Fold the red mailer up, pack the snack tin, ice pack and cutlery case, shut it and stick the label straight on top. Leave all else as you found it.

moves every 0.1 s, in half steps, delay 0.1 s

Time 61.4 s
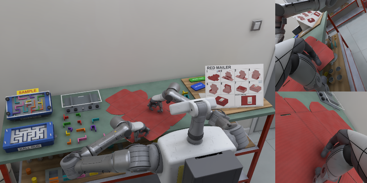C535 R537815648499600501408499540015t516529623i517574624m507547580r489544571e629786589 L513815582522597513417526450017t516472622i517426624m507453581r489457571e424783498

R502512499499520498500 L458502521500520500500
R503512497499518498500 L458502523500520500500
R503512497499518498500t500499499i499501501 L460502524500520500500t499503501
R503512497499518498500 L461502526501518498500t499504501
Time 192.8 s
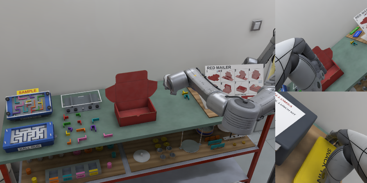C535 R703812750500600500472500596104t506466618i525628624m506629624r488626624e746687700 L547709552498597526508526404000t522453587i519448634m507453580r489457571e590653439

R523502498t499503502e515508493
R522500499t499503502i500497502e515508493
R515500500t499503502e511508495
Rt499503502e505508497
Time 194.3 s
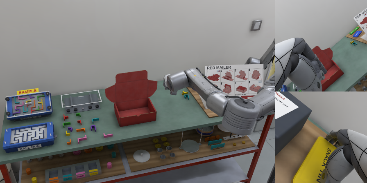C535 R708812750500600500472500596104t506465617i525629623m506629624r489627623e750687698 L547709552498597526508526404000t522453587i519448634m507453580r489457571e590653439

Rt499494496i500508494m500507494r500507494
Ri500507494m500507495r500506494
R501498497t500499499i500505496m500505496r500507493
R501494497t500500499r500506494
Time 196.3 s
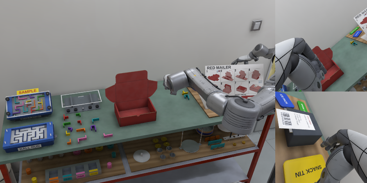C535 R708792750500600501411500546104t508488632i525612635m506613635r489613631e775703678 L547709552498597526508526404000t522453587i519448634m507453580r489457571e590653439

R501502497500464500500
R502502499500464500500
R503506497500464500500
R501508497499464498500
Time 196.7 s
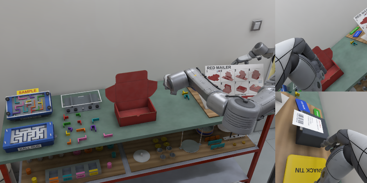C535 R709793750500600501402500520104t509490633i525613635m506613635r489613631e771709679 L547709552498597526508526404000t522453587i519448634m507453580r489457571e590653439

R502512499499464498500
R502516499500464500500
R501518497500464500500
R501516497499468498500
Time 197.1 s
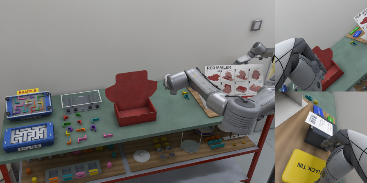C535 R709796750500600500400500492104t509490633i525613635m506613635r489613631e764713683 L547709552498597526508526404000t522453587i519448634m507453580r489457571e590653439

R501508497499480498500
hold
hold
hold
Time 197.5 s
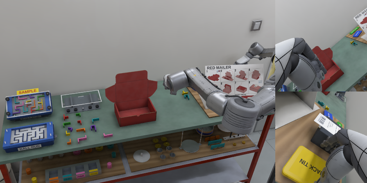C535 R709798750500600500403500476104t509490633i525613635m506613635r489613631e758715686 L547709552498597526508526404000t522453587i519448634m507453580r489457571e590653439

hold
R500524496
R499548494500502500500
R499552494
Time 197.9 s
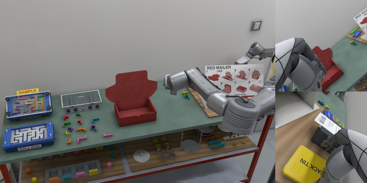C535 R709800750500600500403500476104t509490633i525613635m506613635r489613631e757717686 L547709552498597526508526404000t522453587i519448634m507453580r489457571e590653439

R501540497
R501522497
hold
hold
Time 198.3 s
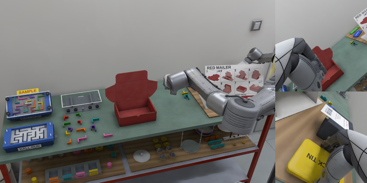C535 R709810749500600499403500477104t509490633i525613635m506613635r489613631e751723685 L547709552498597526508526404000t522453587i519448634m507453580r489457571e590653439

Rt500502501i500499501m500498500r500498500
Rt501505501i500495501m500495500r500495500
Rt501508501i500492501m500492500r500492500
Rt502510501i500491500m500490500r500490500
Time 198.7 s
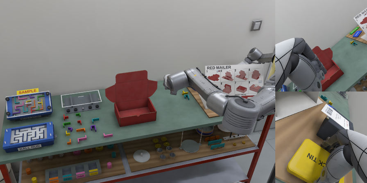C535 R709810749500600500403500477103t509491633i525610636m506611635r489611631e752723685 L547709552498597526508526404000t522453587i519448634m507453580r489457571e590653439

Rt499494498i500502499m500489500r500490500
Rt497482493i500504499m500501500r500501500
Rt496484495i500504500
Rt498492497i500497501m500502500r500501500
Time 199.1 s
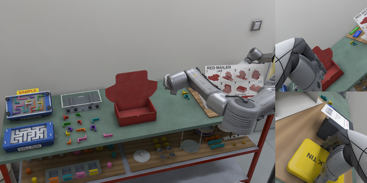C535 R709810749500600500403500477100t508487631i525607636m506601636r489601631e752723685 L547709552498597526508526404000t522453587i519448634m507453580r489457571e590653439

Rt499503501m500498500r500499500
Rt499493497i500503499m500498500
Rt500497498i500502499m500496500r500496500
Rt500500499i500498499m500495500r500495500
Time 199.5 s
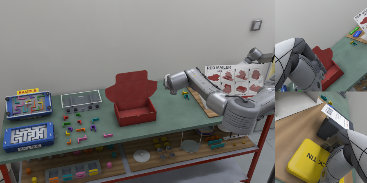C535 R709810749500600500403500477104t507479629i525605637m506602636r489603631e752723685 L547709552498597526508526404000t522453587i519448634m507453580r489457571e590653439

Rt501508502i500492499
Rt501510504i500491499
Rt501509505i500498500r500499500 L503498497
R503498497t501509504i500498500
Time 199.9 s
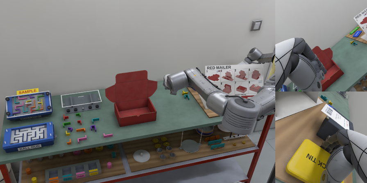C535 R709810749500600500403500477099t508483629i525599635m506598636r489598631e752723685 L547709552498597526508526404000t522453587i519448634m507453580r489457571e590653439

Rt501510503
R503498497t502511502
Rt502510501
Rt500506501i500497500m500498499r500496500
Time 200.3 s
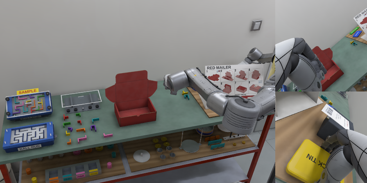C535 R709810749500600500403500477088t509494634i524598635m506598636r489598631e752723685 L547708552498597526508526404000t522453587i519448634m507453580r489457571e590653439

Rt499510502i500492500m500495499r500497500
Rt499516502i500488500m500492499
Rt500518502i500490500m500494500r500497500
Rt500519502i499489500m500493500 L500500496
Rt500518502 L499500494
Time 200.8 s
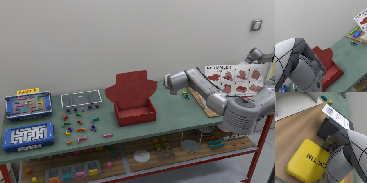C535 R709810749500600500403500477085t510496634i525596635m506597635r489597631e752723685 L547708552498597526508526404000t522453587i519448634m507453580r489457571e590653439

Rt499518502
Rt499518502
Rt499518502
Rt499518502
R501484497t499518502
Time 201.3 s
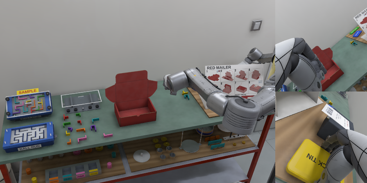C535 R709810749500600500403500477084t510496634i525596635m506597635r489597631e752723685 L547709551498597526508526404000t522453587i519448634m507453580r489457571e590653439

R503450497500502500500t499518502
R503430497501510502500t499518502 L502498495
R504442494501524502500t499518502
R506462493500534500500t499518502
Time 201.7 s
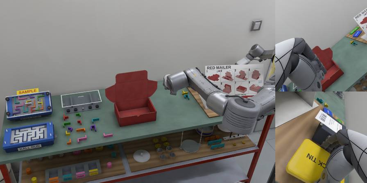C535 R709800749500600500402500483084t510496634i525596635m506597635r489597631e759717685 L547709551498597526508526404000t522453587i519448634m507453580r489457571e590653439

R505474496500538500500t499518502
R503480497501538502500t498518502
R505482496501538502500t498518502
R506482495500538500500t498518502
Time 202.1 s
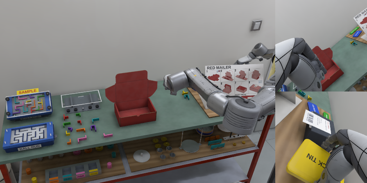C535 R710795748500600500401500512084t510496634i525596635m506597635r489597631e769710680 L547709551498597526508526404000t522453587i519448634m507453580r489457571e590653439

R506482495500538500500t498518501i500489500
R505484496501538502500t498518501
R505484496501538502500t498518501
R504484494500538500500t498517502
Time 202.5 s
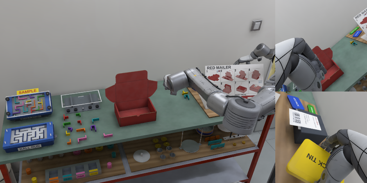C535 R711792748500600500408500540084t510496634i525596635m506597635r489597631e776703677 L547709551498597526508526404000t522453587i519448634m507453580r489457571e590653439

R504482494500538500500t498517502
R502482495500538500500t498518502
R499482494502538499500t498518502r500497500
R497482493502538499500t498518502
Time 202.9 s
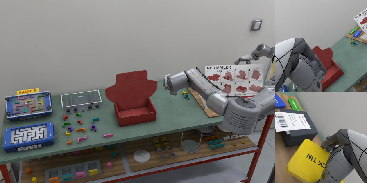C535 R711789747500600500424500565084t510495634i525596635m506596635r489597631e778691679 L547709551498597526508526404000t522453587i519448634m507453580r489457571e590653439

R490478493500538500500t498518502
R476476491499536503500t498518502
R454472486500532500500t498518502e408410553
R435468484501524497500t498518502e406424545
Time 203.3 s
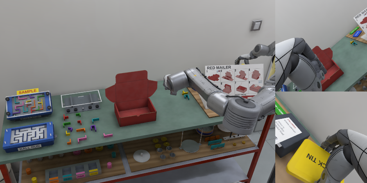C535 R707785746499600500445500584084t510495634i525596635m506596635r489597631e768671688 L547709551498597526508526404000t522453587i519448634m507453580r489457571e590653439

R417468483501506497500t497518502e429460533
R403470481500488500500t497518502e456492520
R396470480500482500500t497518502
R396472480500482500500t497518501
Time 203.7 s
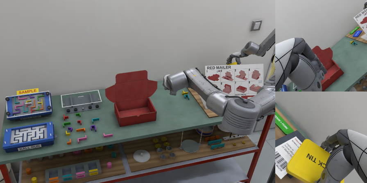C535 R688779742500600500447500585084t510495634i525596635m506596635r489597631e753661696 L546709551498597526508526404000t522453587i519448634m507453580r489457571e590653439

R393472479501482502500t497518501
R393474479501482502500t497518501
R393472479500482500500t497518502
R395466478502480499500t497518502
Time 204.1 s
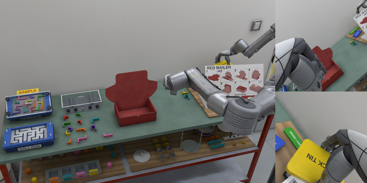C535 R664773738500600500436500577084t510496633i525596635m506596635r489597631e748667699 L547709551498597526508526404000t522453587i519448634m507453580r489457571e590653438

R399458476503480501500t497518502
R407446470501482502500t497518502
R419430467501482502500t497518502
R431418466501482502500t497518502r501497500
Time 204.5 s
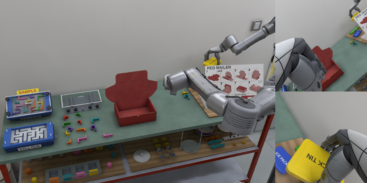C535 R643764733500600500426500567084t510495634i525596635m506596635r489597631e741672702 L547709551498597526508526404000t522453587i519448634m507453580r489457571e590653438

R439412464500482500500t497518501e475472507
R446410463500482500500t497518501i499490500
R446408463500482500500t497518501
R456422467500484500500t497517502
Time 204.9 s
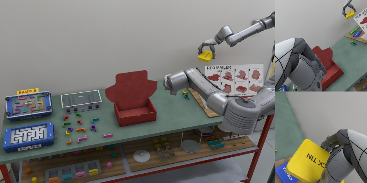C535 R629745725500600500417500556084t510496633i525596635m506596635r489597631e736667704 L547709551498597526508526404000t522453587i519448634m507453580r489457571e590653438

R476456482t497517502r500497500
Rt497517502
Rt497518502m500494500
Rt497518502
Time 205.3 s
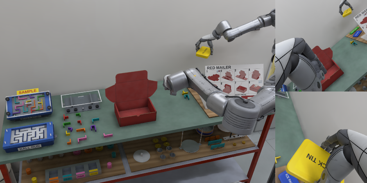C535 R624737722500600500414500552084t510495634i525596635m506596635r489597631e733665704 L547709551498597526508526404000t522453587i519448634m507453580r489457571e590653438

Rt497518502
Rt497517501
R502498499t497517501
Rt497517501
R504498498t497517501
Rt497517502
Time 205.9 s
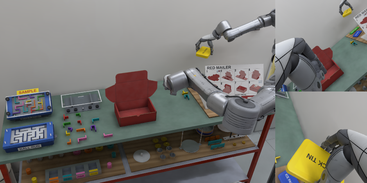C535 R624737723500600500414500552084t510495633i525596635m506596636r489597631e733665704 L547709551498597526508526404000t522453587i519448634m507453580r489457571e590653438

Rt497517502
Rt497517502
Rt497517501 B505503504
Rt497517501 B516510512
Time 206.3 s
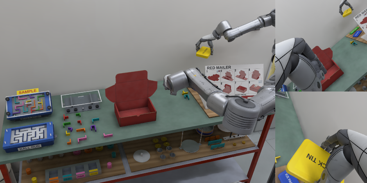C535 R624737723500600500414500552084t510495634i525596635m506596636r489597631e733665704 L547709551498597526508526404000t522453587i519448634m507453580r489457571e590653438

Rt497517501 B528518521
R486500493t497517502 B537525527
Rt497517502 B541528531
Rt497517502 B542528531
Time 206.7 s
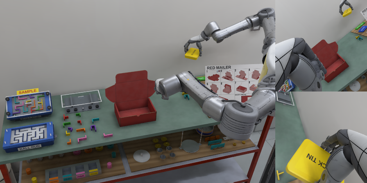C535 R598738715500600500411500546084t510495633i525596635m506596636r489597631e711665704 L532708539496597525514526404000t522453587i519448634m507453580r489457571e584653431

Rt497517501 B537524528
Rt497517501 B528518521
Rt497517501 B516511513
Rt496517502
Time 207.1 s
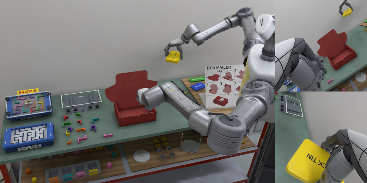C535 R566737703501600500408501539084t510495633i525596635m507596636r489597631e680664701 L514709522495597526522526406000t522453587i519448634m507453580r489457571e576652418

Rt496517502
Rt496517502
Rt496518501
Rt496517501
